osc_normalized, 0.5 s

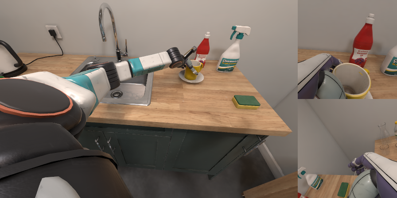R 491 -28 331, 52 74 -42, 76 -63 -18, 93, tips 15 -10 122, 21 103 119, 4 105 123, -13 105 119, -28 101 98. L 714 397 68, 61 -44 -67, -59 -81 0, 92, tips 16 7 122, 21 -103 119, 4 -98 124, -13 -97 120, -28 -94 102. Camera 96 63 436, 47 55 -69, 77 -64 0

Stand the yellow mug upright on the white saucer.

[0.000, 0.000, 0.000, 0.000, 0.000, 0.000, -1.00, 0.000, 0.000, 0.000, 0.000, 0.000, 0.000, 0.000, 0.000, 0.000, 0.000, 0.000, 0.000, 0.000, 0.000, 0.000, -0.044, 0.039, 0.056, 0.000, 0.000, 0.000, -1.00, -0.002, 0.006, 0.001, 0.001, 0.010, 0.003, 0.000, -0.022, 0.000, 0.000, -0.037, -0.006, 0.000, -0.027, -0.016]
